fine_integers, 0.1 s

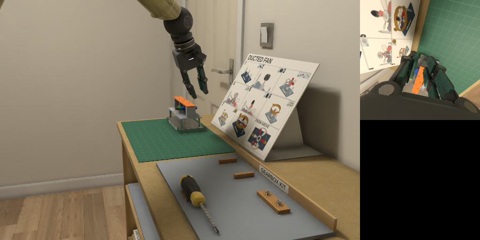R 826 -358 165, 39 -7 -92, -68 66 -33, 28. Base. Camera -169 -917 360, 82 52 -25, 53 -85 -1
82576,-35835,16513,-11332,25494,-3165,2835,0,0,0

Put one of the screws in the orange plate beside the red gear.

79036,-39985,16680,-11078,24979,-4144,2834,-1,0,-3
